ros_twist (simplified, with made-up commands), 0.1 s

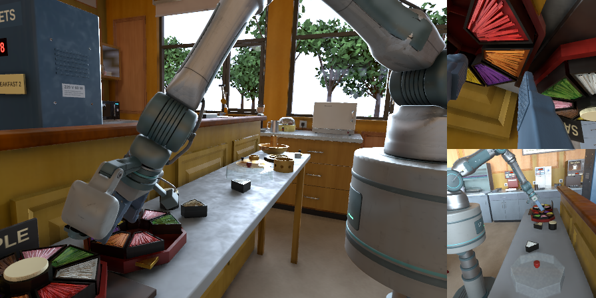R 625 364 71, 53 3 -85, -6 100 0, 68. Base. Camera 264 743 309, 32 -93 -15, -94 -33 3

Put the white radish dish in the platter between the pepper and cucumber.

twist: {linear: {x: -0.018, y: -0.103, z: 0.023}, angular: {x: 0.07, y: 0.04, z: -0.17}}
gripper: {position: 0.068}
cmd_vel: {linear: {x: 0.000, y: 0.000}, angular: {z: 0.00}}
